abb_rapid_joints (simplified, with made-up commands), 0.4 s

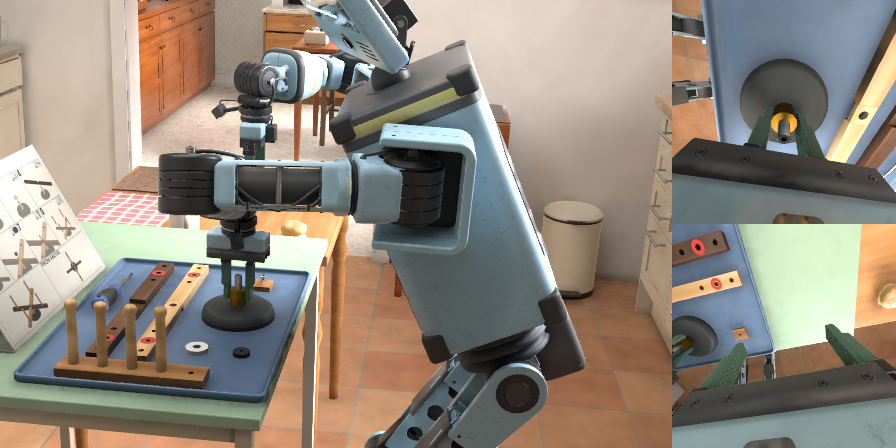R joints 132 66 -98 126 -80 92 -121, 399 -296 203, 0 0 -100, 0 -100 0, 110. L joints 117 13 -107 111 85 -74 5, 375 4 56, 0 0 -100, 100 -8 0, 31. Torso joints 419. Base. Camera 46 1662 759, 8 -95 -32, -99 -10 4
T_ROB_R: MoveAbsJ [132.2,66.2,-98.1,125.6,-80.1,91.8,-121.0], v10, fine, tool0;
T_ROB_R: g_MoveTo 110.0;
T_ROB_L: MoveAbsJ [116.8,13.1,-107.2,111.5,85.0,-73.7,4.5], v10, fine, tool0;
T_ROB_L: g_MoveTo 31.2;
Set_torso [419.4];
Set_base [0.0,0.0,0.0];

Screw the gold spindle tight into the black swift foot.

T_ROB_R: MoveAbsJ [132.5,66.2,-97.8,125.6,-79.8,92.1,-120.9], v10, fine, tool0;
T_ROB_L: MoveAbsJ [118.1,12.8,-107.9,111.7,85.9,-72.9,-46.7], v20, fine, tool0;
T_ROB_L: g_MoveTo 0.0;
Set_torso [417.3];
Set_base [-0.1,-0.1,0.0];
